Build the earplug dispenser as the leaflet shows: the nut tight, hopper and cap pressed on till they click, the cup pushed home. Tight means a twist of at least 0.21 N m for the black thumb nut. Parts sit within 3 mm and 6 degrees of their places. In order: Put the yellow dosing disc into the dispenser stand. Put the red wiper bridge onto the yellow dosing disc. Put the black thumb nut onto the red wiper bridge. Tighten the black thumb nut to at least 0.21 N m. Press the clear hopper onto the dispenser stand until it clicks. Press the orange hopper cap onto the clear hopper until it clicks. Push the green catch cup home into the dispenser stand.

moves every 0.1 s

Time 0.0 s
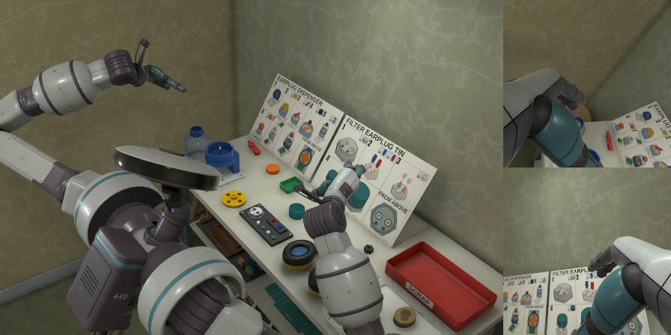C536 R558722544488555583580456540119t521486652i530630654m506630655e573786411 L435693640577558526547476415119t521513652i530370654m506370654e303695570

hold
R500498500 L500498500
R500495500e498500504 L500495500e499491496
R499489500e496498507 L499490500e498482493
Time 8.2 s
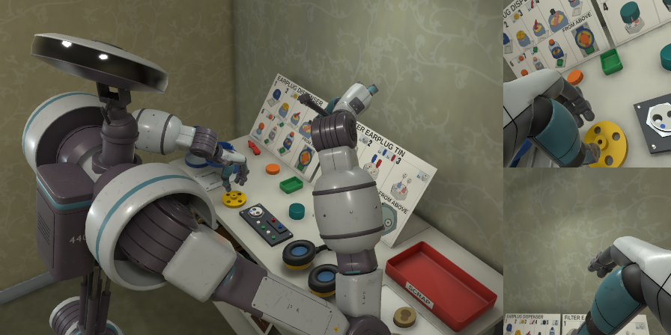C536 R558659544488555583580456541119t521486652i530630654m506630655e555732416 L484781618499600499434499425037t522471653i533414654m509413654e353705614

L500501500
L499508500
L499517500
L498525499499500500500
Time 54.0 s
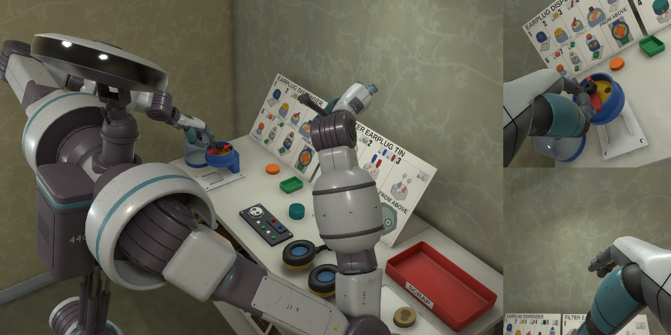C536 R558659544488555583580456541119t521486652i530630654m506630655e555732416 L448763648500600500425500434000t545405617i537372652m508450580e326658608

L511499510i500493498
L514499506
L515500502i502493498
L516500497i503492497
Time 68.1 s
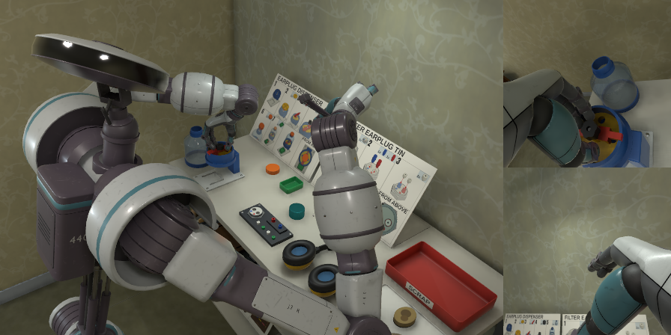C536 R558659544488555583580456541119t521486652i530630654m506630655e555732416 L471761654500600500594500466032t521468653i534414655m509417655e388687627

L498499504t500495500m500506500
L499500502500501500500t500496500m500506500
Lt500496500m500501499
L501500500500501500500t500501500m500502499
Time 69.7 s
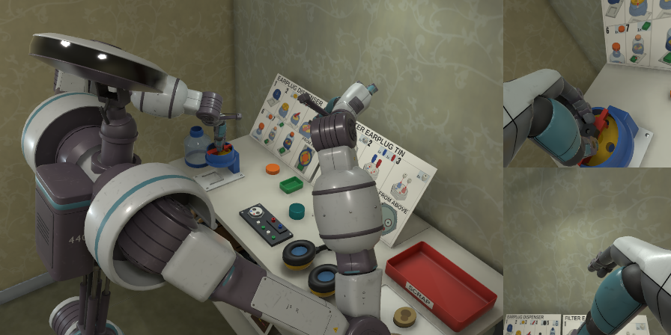C536 R558659544488555583580456541119t521486652i530630654m506630655e555732416 L470761655498600500492499400019t522461653i533420653m509423655e359676623

L501501502500548498500
L501500502500547498500
L501500502500541498500
L501500502500533498500t501467487
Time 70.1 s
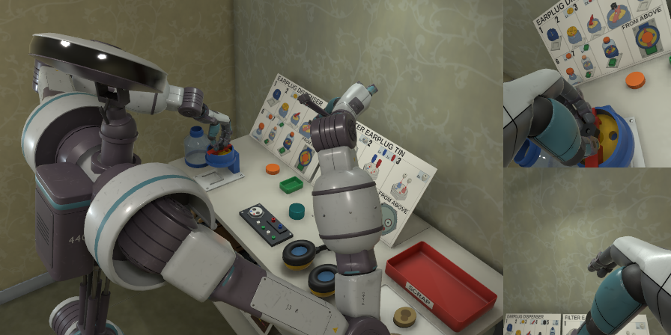C536 R558659544488555583580456541119t521486652i530630654m506630655e555732416 L469761655498600501436499423019t524461653i533420653m509423654e345672618

L502500502499528498500
L502500501499526499500
L502500501499526499500
L502500501499526499500
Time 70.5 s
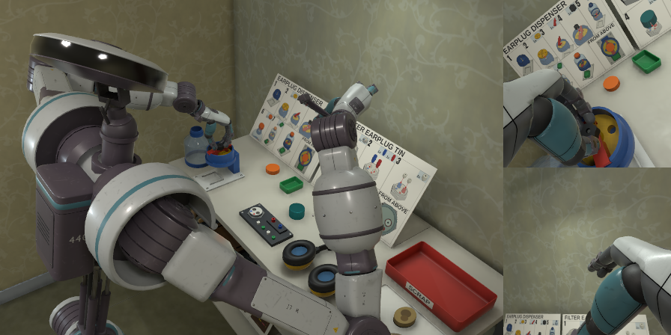C536 R558659544488555583580456541119t521486652i530630654m506630655e555732416 L469762656499600501413499451019t525461653i533420653m509424654e341671616

L503500501499526499500
L503500500499527499500
L503500500499527500500t496468487m499516492e510499505
L503500499499527500500
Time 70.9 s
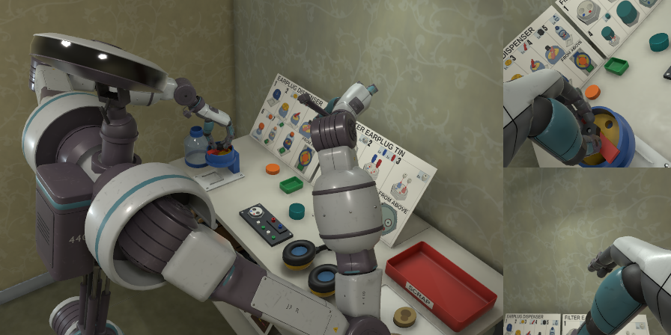C536 R558659544488555583580456541119t521486652i530630654m506630655e555732416 L469761656499600501401499485019t528461653i533419653m509425654e342671617

L503500499499527500500t493468487
L504500499499526499500
L504499498499519499500
Lt490468487i499515496m499513493
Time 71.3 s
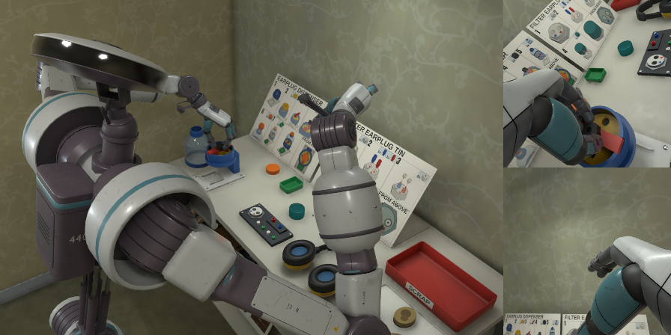C536 R558659544488555583580456541119t521486652i530630654m506630655e555732416 L470761657500600501401500514018t530461653i532418654m508427654e347672619

hold
Lt488468487m500512494
hold
L501500499500500500500
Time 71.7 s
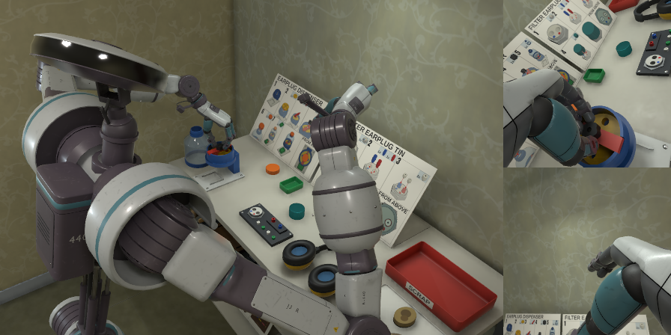C536 R558659544488555583580456541119t521486652i530630654m506630655e555732416 L470761657500600501401500515018t522461652i533418654m508427654e347672619

hold
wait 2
Lt496478492i499511497m500509496
L503499497499501501500t499493498i500503499m500503499
L504499497498502501500t500501500i500499500m500499500
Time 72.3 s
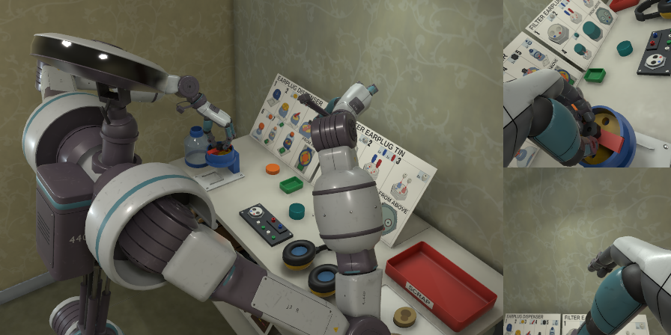C536 R558659544488555583580456541119t521486652i530630654m506630655e555732416 L470761657500600501401500514019t522461653i533417654m509427654e347672619

hold
Lt499499500i500499500m500498500
Lt499499499i500498500m500498500
Lt499501499i500496500m500496500
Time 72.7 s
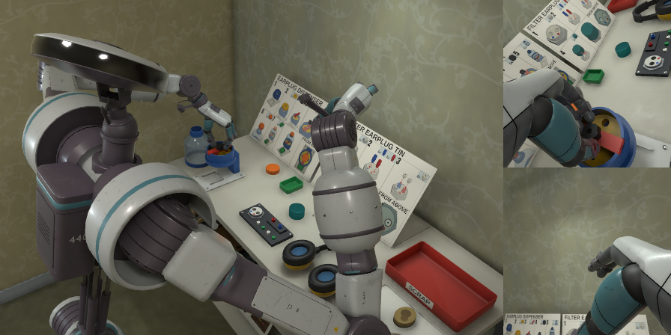C536 R558659544488555583580456541119t521486652i530630654m506630655e555732416 L470761656500600500401500516024t522465653i533416654m508425654e348672619

Lt499506499i500493500m500488500
L501500498t499507500m501485500
Lt499506500m501491500
Lt500502501i500500501m500498501
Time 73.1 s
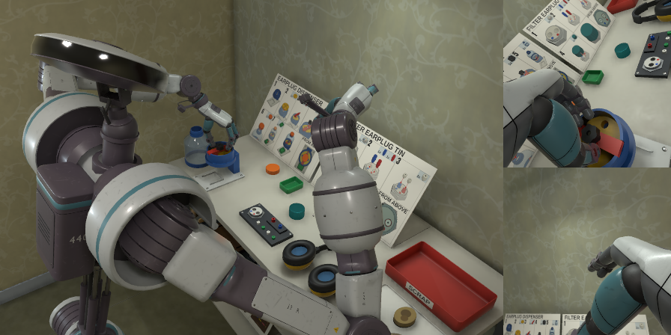C536 R558659544488555583580456541119t521486652i530630654m506630655e555732416 L471761656500600500401500516041t521472653i533410654m509411654e348672619

hold
Li500502500
Lt500499500i500503500
hold
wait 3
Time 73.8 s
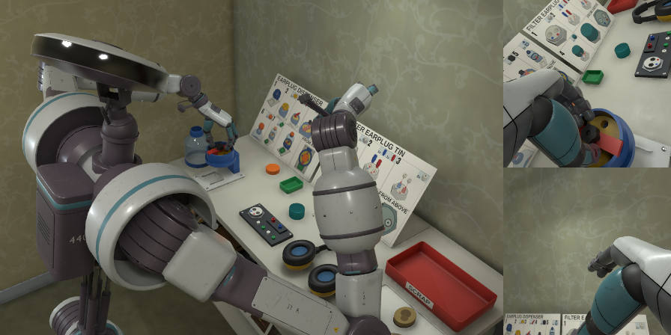C536 R558659544488555583580456541119t521486652i530630654m506630655e555732416 L470761656500600500401500516039t521472653i533413655m509413655e348672619

L500491500t500502500i500498500m500498500
L498482502501500500500t500505500i500494500m500494500
L490473509504502497500t500509500i500491500m500491500
L480473517508504495500t500511500i500490500m500490500
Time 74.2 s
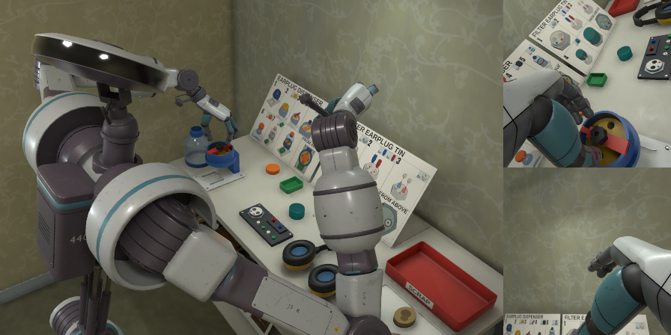C536 R558659544488555583580456541119t521486652i530630654m506630655e555732416 L468754658502600503402502518052t521478653i533405655m509405655e345671618

L469477525511506493500t500511500i500490500m500490500
L465483529511506492500t500507500
L462490533511506491500
L463494534512506491500
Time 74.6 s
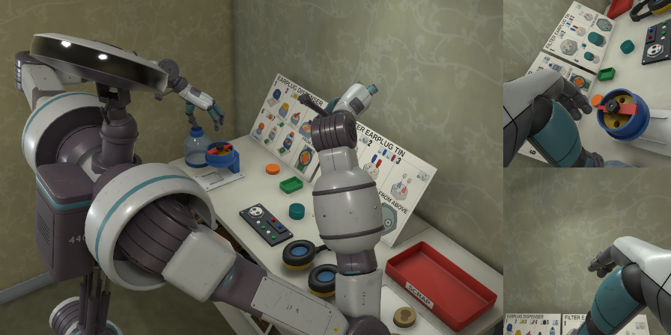C536 R558659544488555583580456541119t521486652i530630654m506630655e555732416 L455747671515597518404510527069t521486653i533397655m509397655e334667613

L464502533512506492500
L467508529511506493500
L477514521508504495500
L488515512505502497500
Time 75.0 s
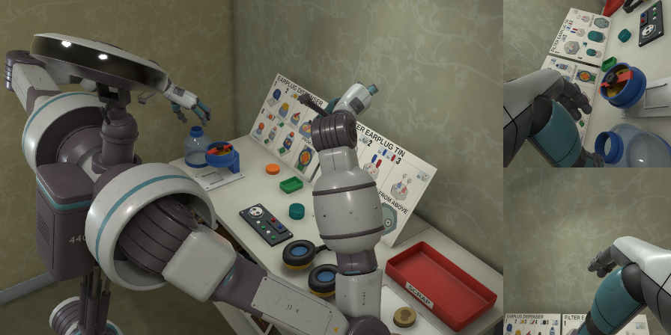C536 R558659544488555583580456541119t521486652i530630654m506630655e555732416 L444750681525592529407515535069t521487653i533397655m509397655e328665609

L497512504502501499500
hold
L501500500
hold
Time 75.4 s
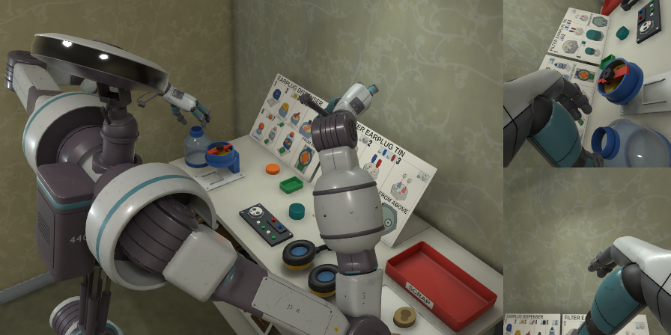C536 R558659544488555583580456541119t521486652i530630654m506630655e555732416 L444752682526592530408515535069t521487653i533397655m509397655e328666609

hold
L499508501
L499516503
L500523504499501500500
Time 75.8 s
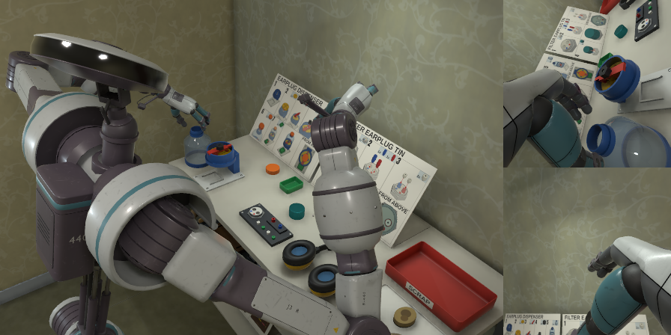C536 R558659544488555583580456541119t521486652i530630654m506630655e555732416 L444756683526592530408515536069t521487653i533397655m509397655e329666610

L502524504
L502521504
L502515502
L501506501
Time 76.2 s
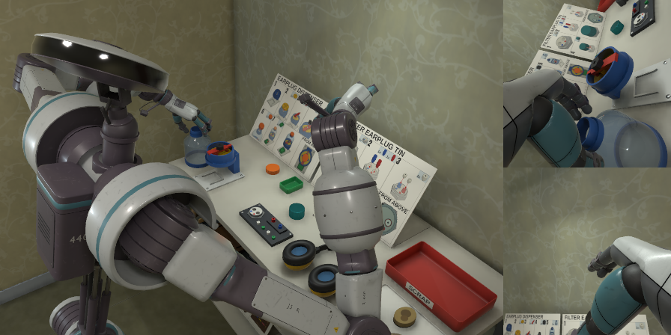C536 R558659544488555583580456541119t521486652i530630654m506630655e555732416 L445764684526592529408515536069t521487653i533397655m509397655e333669612

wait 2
R500500500
hold
Lt500494500i500503500m500504500
L500501500t500491500i500507500m500507500
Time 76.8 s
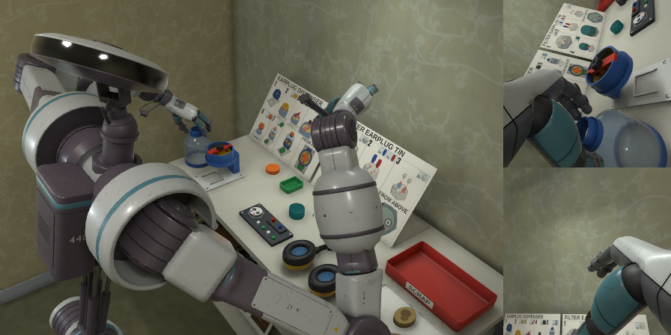C536 R558659544488555583580456541119t521486652i530630654m506630655e555732416 L445764684526592529408515536067t521486653i533398655m509398655e333669612

Lt500488500i500510500m500510500
Lt500489500i500511500m500511500
Lt500490500i500511500m500511500
Lt500502500i500501500m500503500
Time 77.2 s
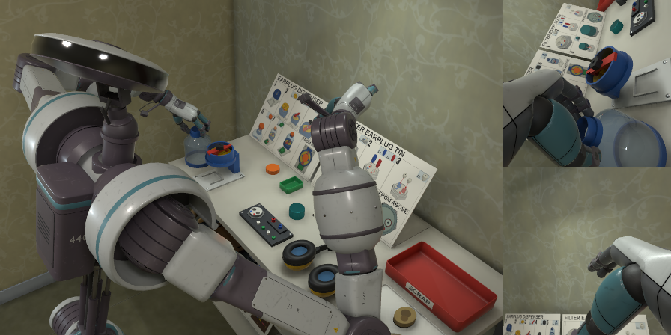C536 R558659544488555583580456541119t521486652i530630654m506630655e555732416 L445764684526592529408515536047t521476654i534408655m509409655e333669612

Lt501488498i499506499m500505498
Lt503473493i499512497m500511495
Lt504463489i498517496m500516494
hold
Lt503464489i498520495m499519494
hold
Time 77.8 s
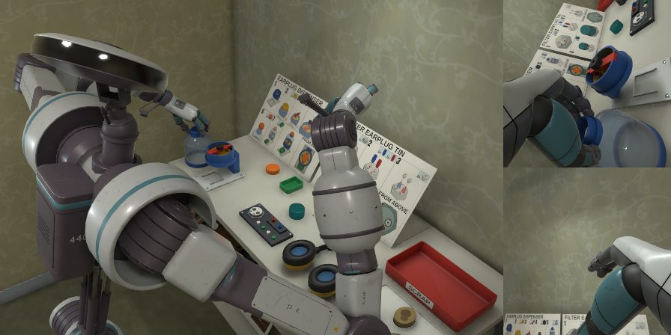C536 R558659544488555583580456541119t521486652i530630654m506630655e555732416 L444764684526592529408515536044t521474653i534409655m509410654e333669612

hold
hold
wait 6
L500494500
L500485500501499500500
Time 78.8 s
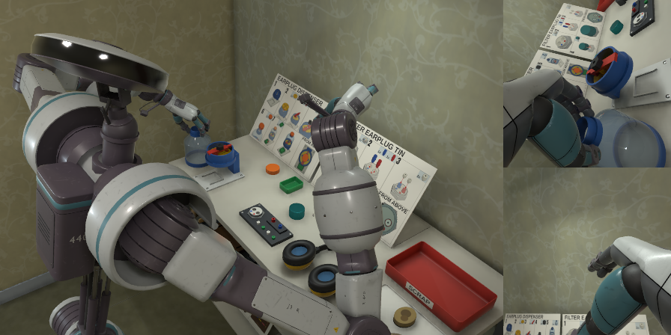C536 R558659544488555583580456541119t521486652i530630654m506630655e555732416 L444763684526592529408515536044t521474653i534410655m509410654e333669612

L502470498501497501500
L504457495502495502500
L506447493503494503500t505463489
L507445491503493504500
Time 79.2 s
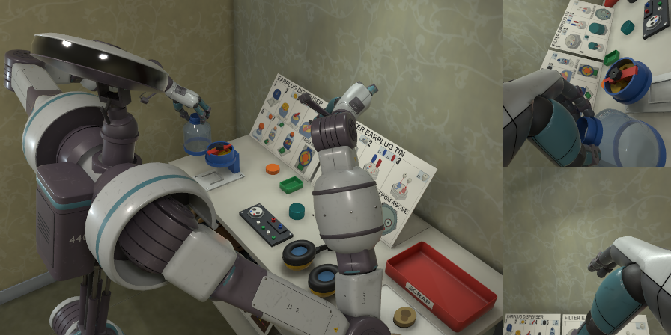C536 R558659544488555583580456541119t521486652i530630654m506630655e555732416 L446745683521592534405510530044t522474653i534410655m509410654e327665609

L510445489502493504500
L513447486502494503500
L517451482501495500500
Re500500501 L520456476499496497500e495499496
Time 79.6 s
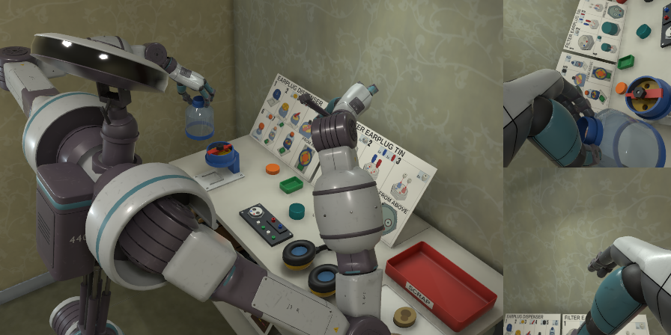C536 R558659544488555583580456541119t521486652i530630654m506630655e555732416 L451725676515591538403507522044t522474653i534410655m509411654e324661606

L525467469497497496500
L532478462497497495500
L535494459497497495500
L533511462498497497500
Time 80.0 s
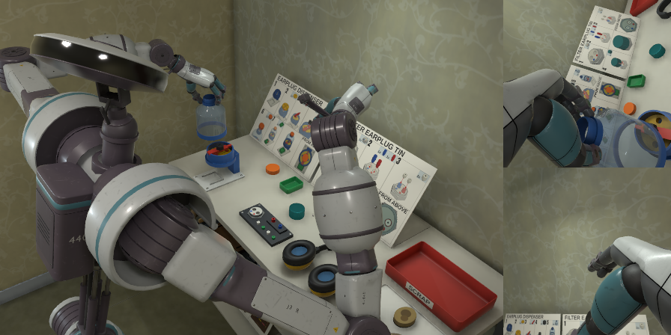C536 R558659544488555583580456541119t521486652i530630654m506630655e555732416 L463719662519592535402513517044t522474653i534410655m509411654e324662606

L527517469499497498500
L517519480
L507515490
Lt502463488m500517494
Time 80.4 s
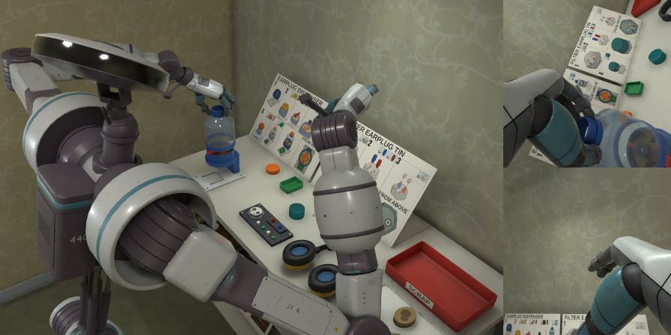C536 R558659544488555583580456541119t521486652i530630654m506630655e555732416 L469725654519592535402514515044t522474653i534410655m509411654e327663608

hold
hold
hold
L501504500499500501500
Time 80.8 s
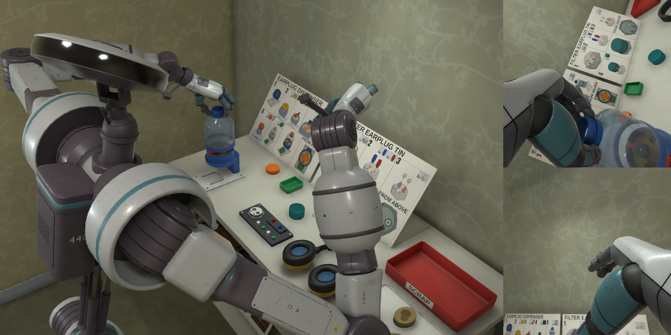C536 R558659544488555583580456541119t521486652i530630654m506630655e555732416 L469725654519592535402514515044t522474653i534410655m509410654e327663608

L501508501499499502500
L501510501
L501509501
L500508500
